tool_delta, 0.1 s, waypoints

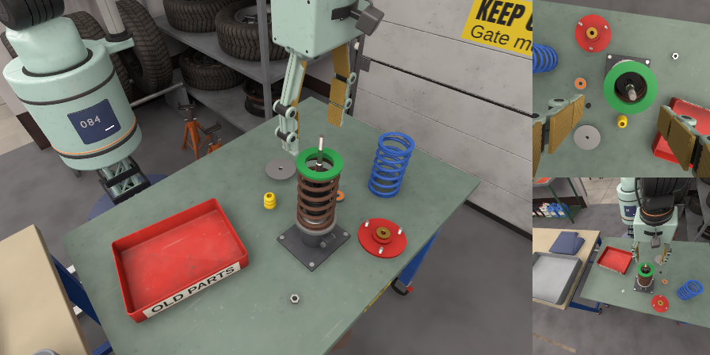R 67 350 467, 0 100 1, -76 1 -65, 106. Camera 665, -4 71 70, 100 6 0

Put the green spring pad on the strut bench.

R527512536499501501500
